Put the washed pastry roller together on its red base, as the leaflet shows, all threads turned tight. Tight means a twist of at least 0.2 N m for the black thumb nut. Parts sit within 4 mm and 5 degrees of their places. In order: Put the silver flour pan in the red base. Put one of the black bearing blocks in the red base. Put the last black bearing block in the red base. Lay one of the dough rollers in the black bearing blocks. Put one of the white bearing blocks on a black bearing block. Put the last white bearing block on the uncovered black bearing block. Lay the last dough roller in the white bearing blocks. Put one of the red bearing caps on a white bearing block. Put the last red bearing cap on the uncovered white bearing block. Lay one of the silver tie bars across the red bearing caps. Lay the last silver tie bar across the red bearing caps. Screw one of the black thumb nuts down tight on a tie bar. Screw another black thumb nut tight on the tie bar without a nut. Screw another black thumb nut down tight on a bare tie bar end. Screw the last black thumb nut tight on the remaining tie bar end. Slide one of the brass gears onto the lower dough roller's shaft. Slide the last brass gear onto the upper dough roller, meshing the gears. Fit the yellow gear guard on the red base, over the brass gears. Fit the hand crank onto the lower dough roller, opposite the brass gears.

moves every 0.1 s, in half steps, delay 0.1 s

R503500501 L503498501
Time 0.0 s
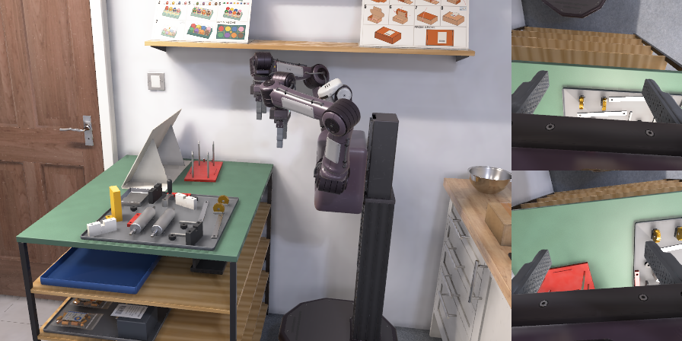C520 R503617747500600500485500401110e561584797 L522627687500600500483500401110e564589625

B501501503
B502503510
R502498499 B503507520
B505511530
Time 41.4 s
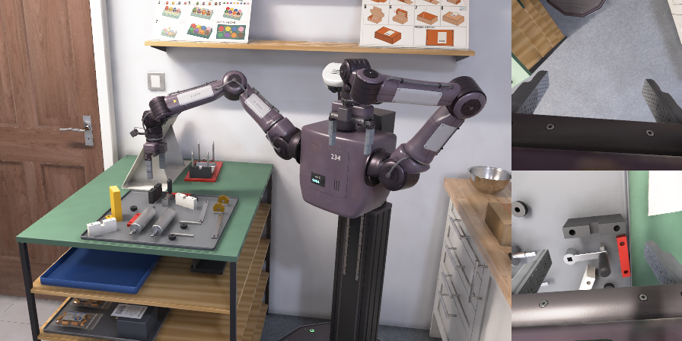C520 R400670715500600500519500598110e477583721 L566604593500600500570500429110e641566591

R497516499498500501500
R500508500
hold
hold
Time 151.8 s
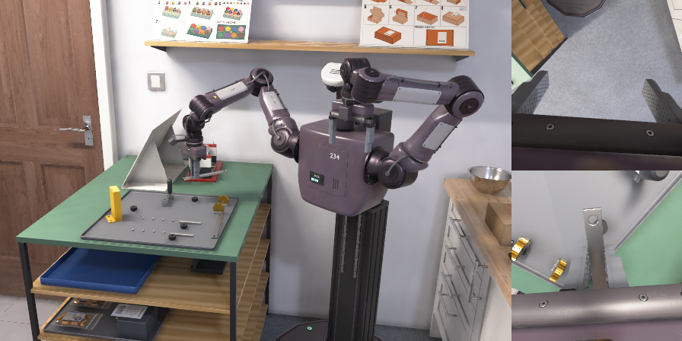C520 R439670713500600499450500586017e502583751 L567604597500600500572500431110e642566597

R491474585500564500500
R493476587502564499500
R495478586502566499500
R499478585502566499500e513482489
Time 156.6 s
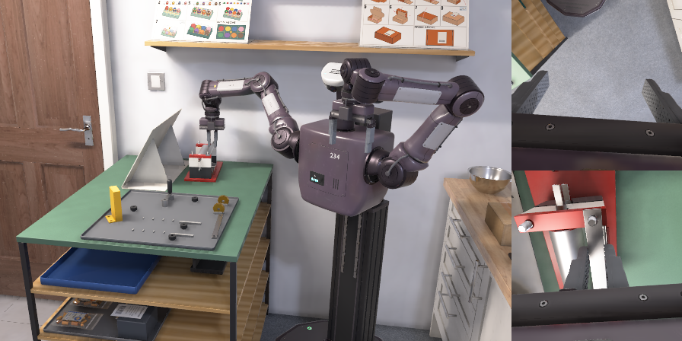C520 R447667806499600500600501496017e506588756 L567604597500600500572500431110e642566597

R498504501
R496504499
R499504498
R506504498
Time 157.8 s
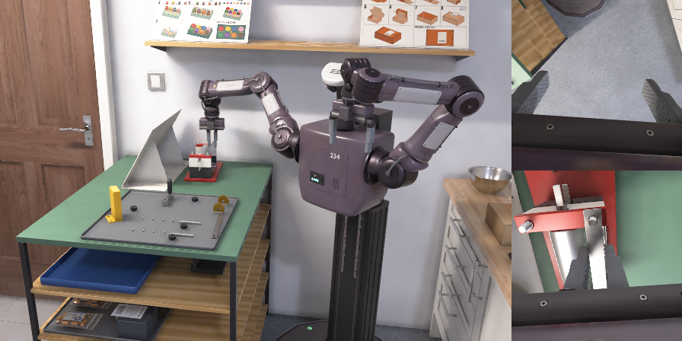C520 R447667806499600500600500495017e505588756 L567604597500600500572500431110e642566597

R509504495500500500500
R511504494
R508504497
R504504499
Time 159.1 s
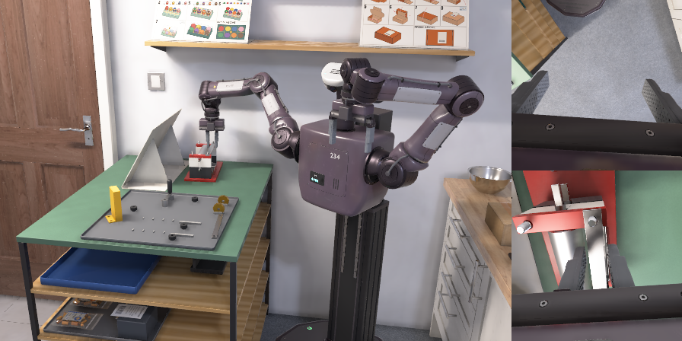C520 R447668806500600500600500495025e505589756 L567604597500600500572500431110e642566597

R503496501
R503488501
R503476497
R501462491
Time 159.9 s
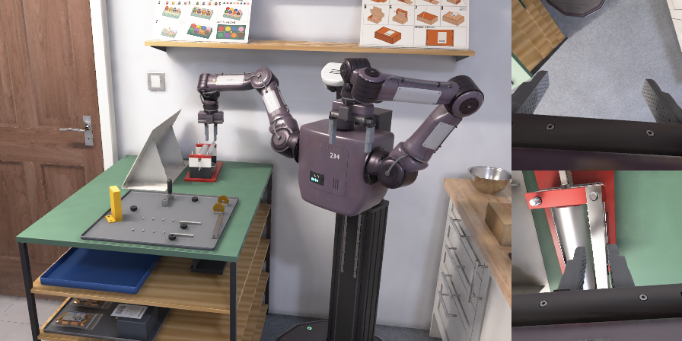C520 R446658799499600500600501495025e506583753 L567604597500600500572500431110e642566597

R490496400500500500505
R490506396
R493512399
R498516399
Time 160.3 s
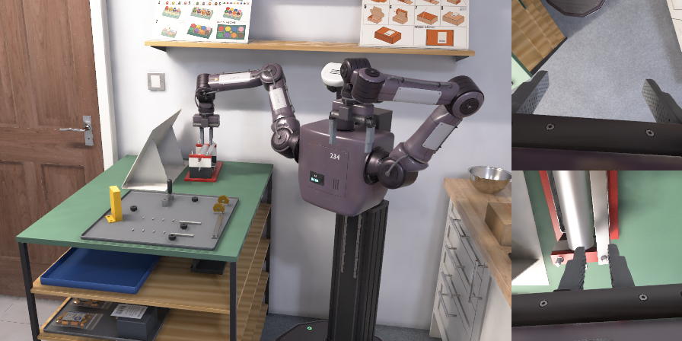C520 R443658777500600500600501495025e514579751 L567604597500600500572500431110e642566597

R502518398
R503520398
R505520397
R510522398
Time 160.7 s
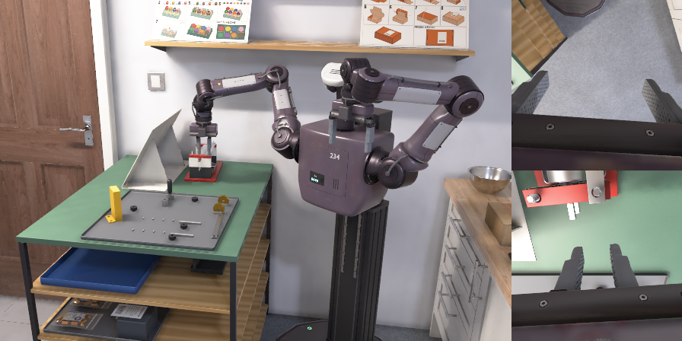C520 R443663755499600501600501495030e518581754 L567604597500600500572500431110e642566597

R515524400
R517524401
R519524401
R524522401
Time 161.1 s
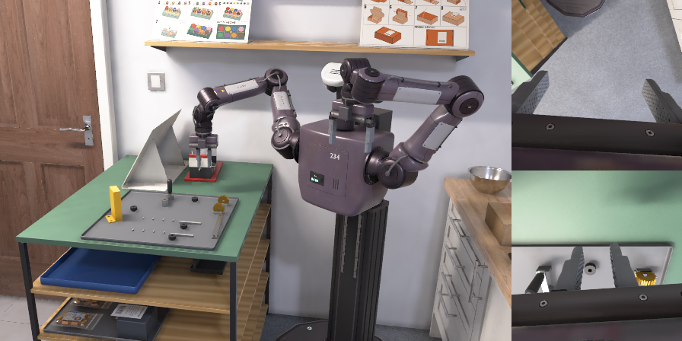C520 R446668732499600500600501495030e516584756 L567604597500600500572500431110e642566597

R526522401500498500500
R528524402e459510497
R529524404e458494482
R531522403e451496481
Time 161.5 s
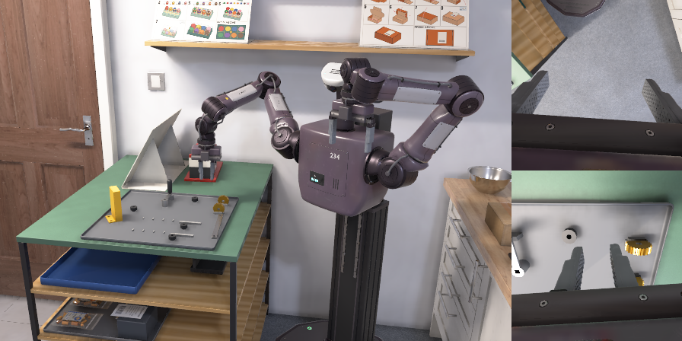C520 R451674710499600501600501496030e509588757 L567604597500600500572500431110e642566597

R534522402497500499500e439514483
R535524404e436508473
R536524406e437496458
R535520410e433500453
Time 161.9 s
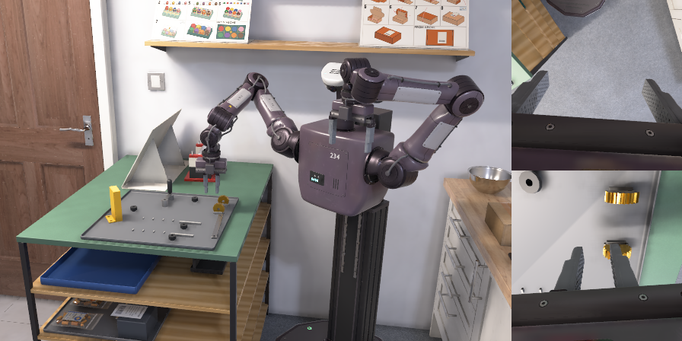C520 R458679688500600501600500496030e496588752 L567604597500600500572500431110e642566597

R533518415e433506451
R528514427
R521510444
R515506463
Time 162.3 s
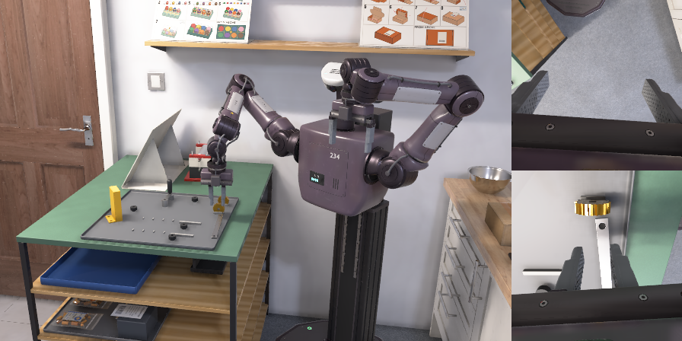C520 R465683671500600500600500496030e482588740 L567604597500600500572500431110e642566597

R510502480e483506482
R506500492e489510493
Re495504497
hold
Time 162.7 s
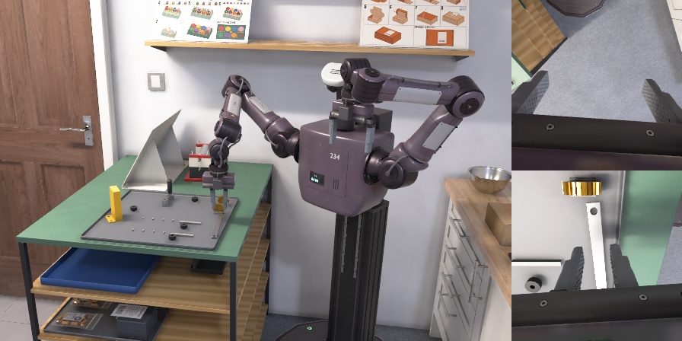C520 R467684667500600500600500496030e478588736 L567604597500600500572500431110e642566597

hold
R502498499
hold
R503502501
R503510501
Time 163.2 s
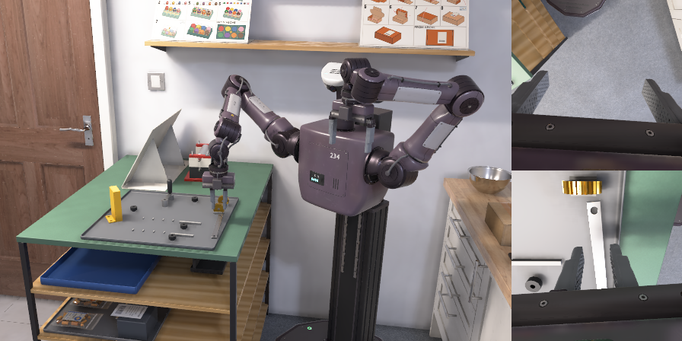C520 R466684666500600500600500496030e478588736 L567604597500600500572500431110e642566597

R502522499500498500500
R502534499
R502540499
R502536499
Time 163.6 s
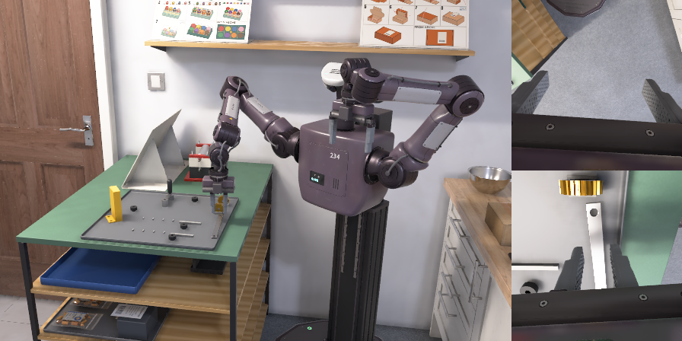C520 R467689666500600500600500497030e476589734 L567604597500600500572500431110e642566597

R503526501
R503516501
R503510501500500500470
R502506499
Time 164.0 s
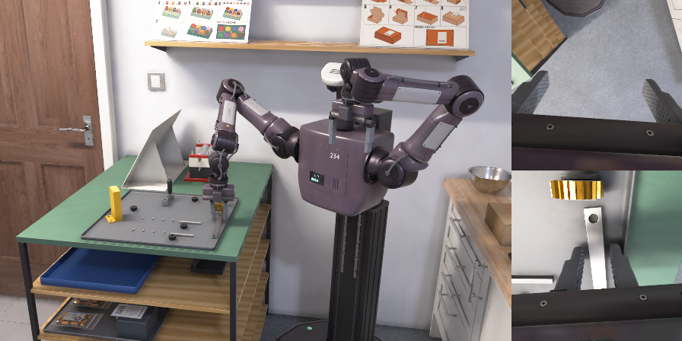C520 R467696666500600500600500497030e473591732 L567604597500600500572500431110e642566597

R502502499
R503500501
hold
R503500501
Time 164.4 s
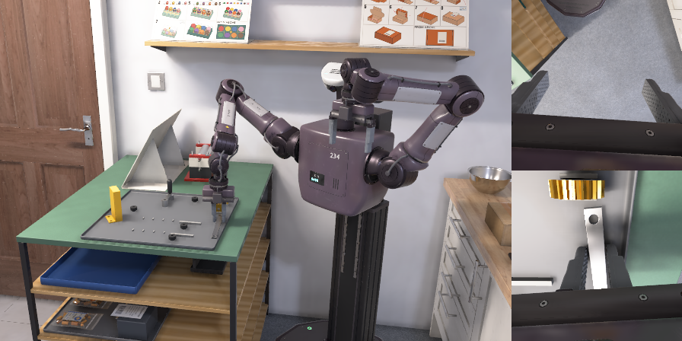C520 R466696666500600500600500497018e473592731 L567604597500600500572500431110e642566597

hold
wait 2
R503488501
R503474501
R500456506
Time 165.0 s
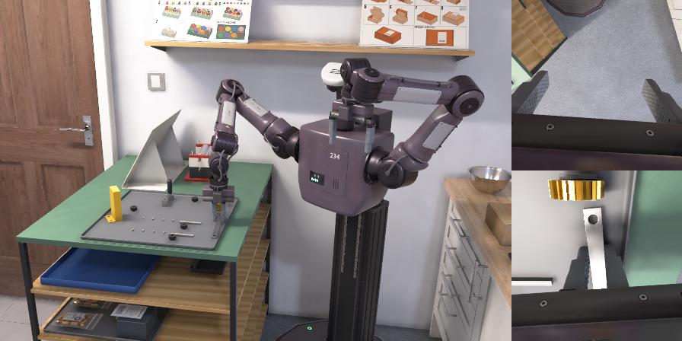C520 R467696666500600500600500497017e473592732 L567605597500600500572500431110e642566597

R496442514
R492440526
R486444541e541492541
R478446560e565474542
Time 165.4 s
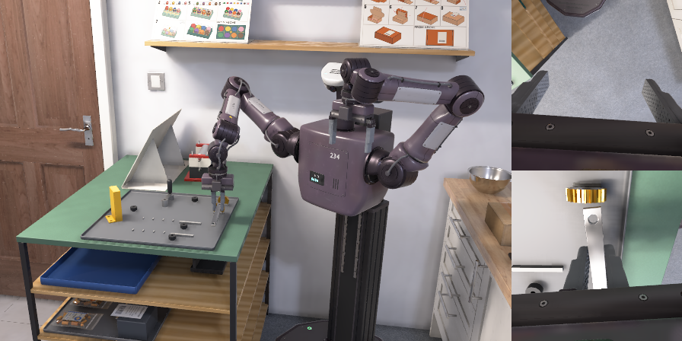C520 R465685669500600500600500497017e479590738 L567604597500600500572500431110e642566597

R471450577e578470543
R467456589e577482541
R466466594e571486535
R467472596e565486524
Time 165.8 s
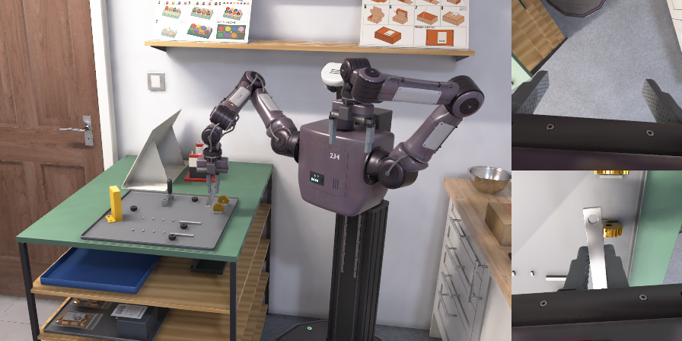C520 R459674685501600500600499497017e495586749 L567604597500600500572500431110e642566597

R467476598e558484514
R468480599e545494514
R468482599e535498511
R471484601e533492504
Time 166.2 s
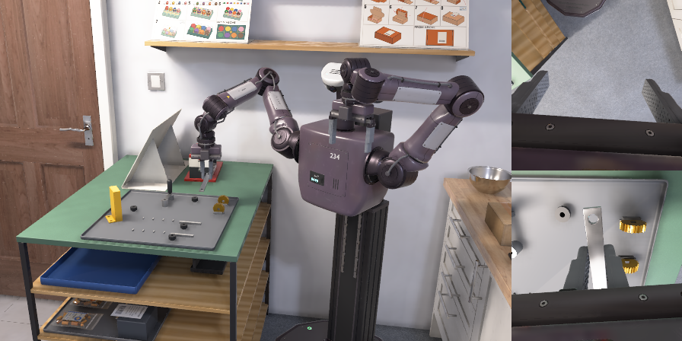C520 R451669707501600500600499497017e508583753 L567604597500600500572500431110e642566597

R473484600e527486497
R474482599e519486494
R477482601e512486492
R479482600e505486490
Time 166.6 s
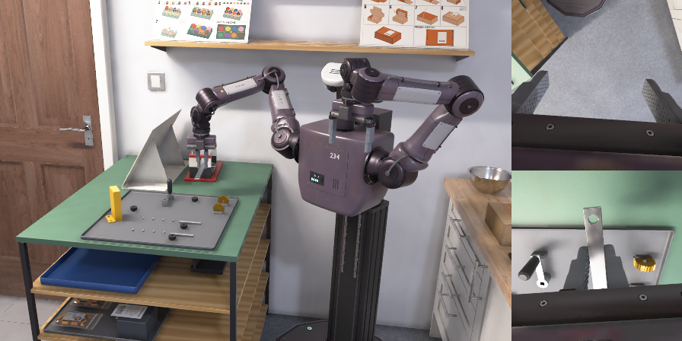C520 R444666730501600500600499497017e514581753 L567604597500600500572500431110e642566597

R479482602501502502500
R481482601
R484480603
R486482602
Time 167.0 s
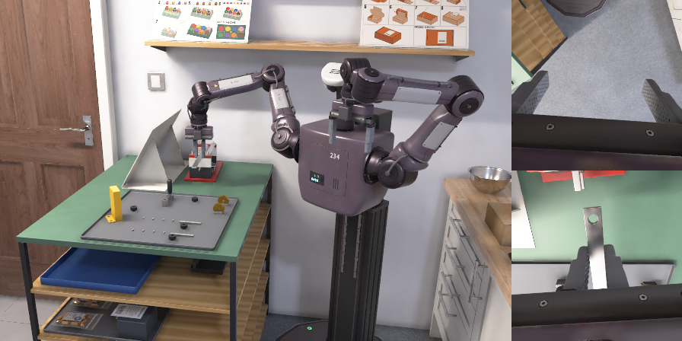C520 R439662752500600500600500496017e514579751 L567604597500600500572500431110e642566597

R488484601
R490484602
R493486604
R495490599
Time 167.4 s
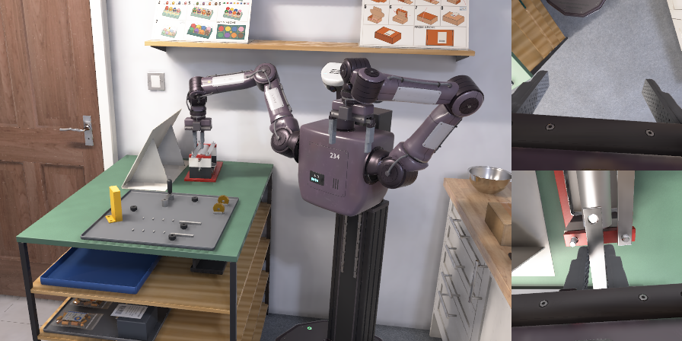C520 R435659778500600500600500496017e504579748 L567604597500600500572500431110e642566597

R497494592
R501496578
R503500560
R503502539
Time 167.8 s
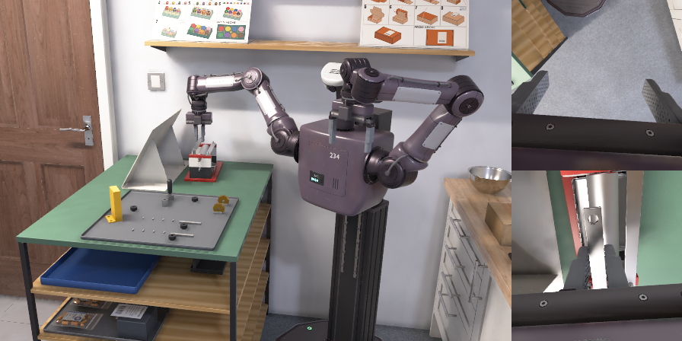C520 R434658796500600500600500496017e496583747 L566604597500600500572500431110e642566597

R503500522
R503498509
hold
hold
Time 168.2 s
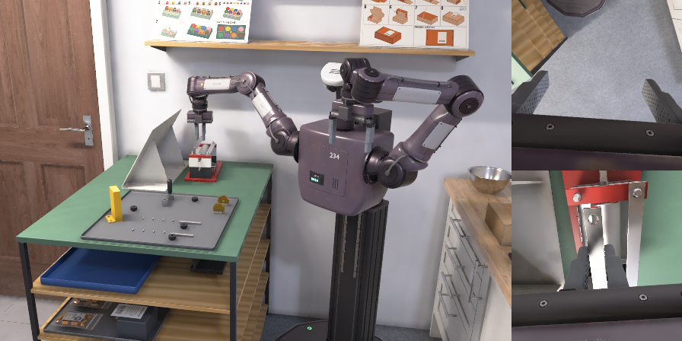C520 R434659802500600500600500496017e493586747 L567604597500600500572500431110e642566597

hold
R496500508
R491504516
R486512520
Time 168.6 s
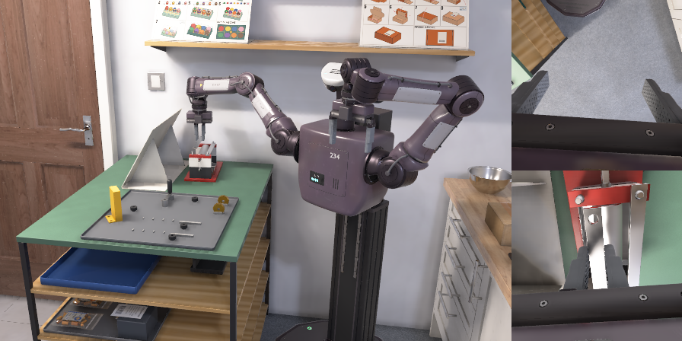C520 R433659803500600500600500496017e491587747 L567604597500600500572500431110e642566597

R484516520
R490518514
R499516504
R504514499
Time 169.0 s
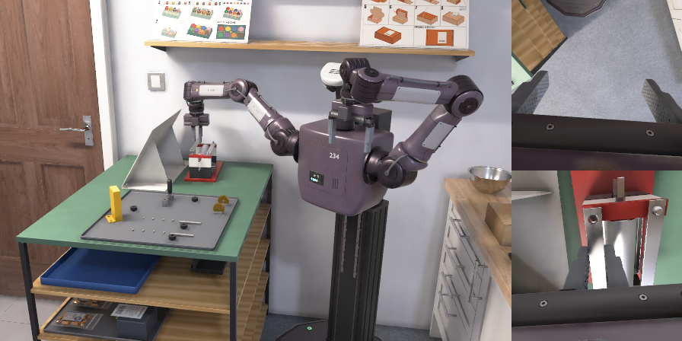C520 R430664807500600500600500496017e486592747 L566604597500600500572500431110e642566597

R506510498
R504506499
hold
hold
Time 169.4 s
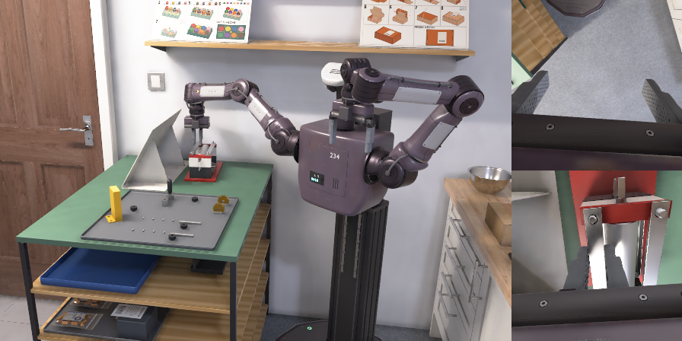C520 R430666807500600500600500496017e486593749 L567604597500600500572500431110e642566597

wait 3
R504496501
R504496501
hold
R504496499
hold
hold
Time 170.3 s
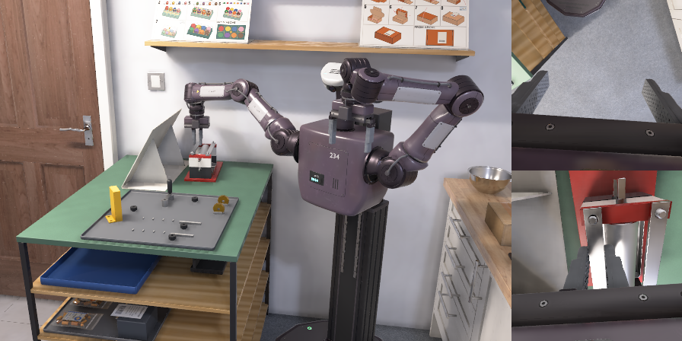C520 R430666807500600500600500496017e486593749 L567604597500600500572500431110e642566597

R504502499
R504508499
R504510499
R504508501
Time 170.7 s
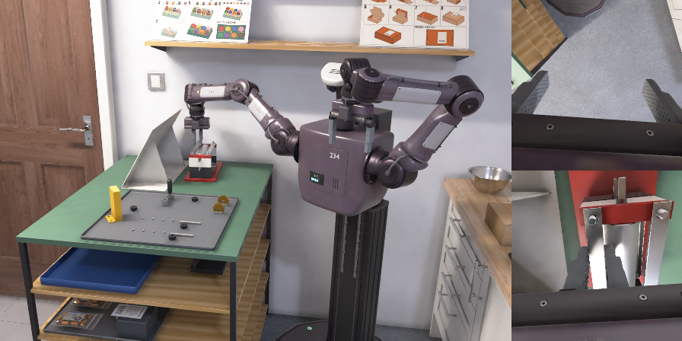C520 R430667807500600500600500496017e487593749 L567604597500600500572500431110e642566597

R507504502
R509504503
R508504504
R503504503
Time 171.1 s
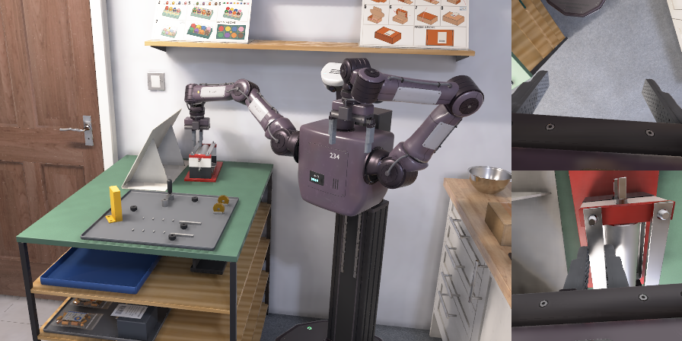C520 R430667807499600500600501496017e487593750 L566605597500600500572500431110e642566597

R499504503
R496504499
R500504500
R506504500
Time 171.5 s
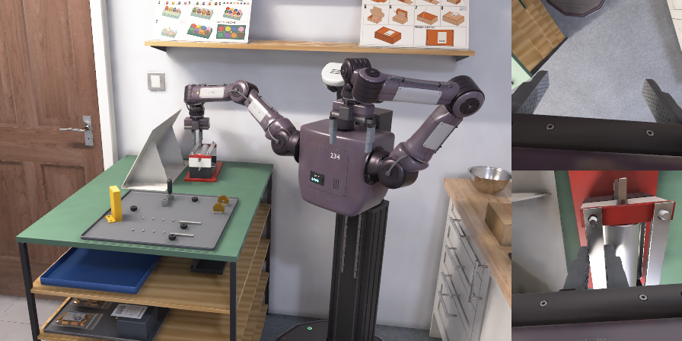C520 R430667807500600500600500496017e486594749 L567604597500600500572500431110e642566597

R510504499500500500500
R512504498
R508504497
R503504497
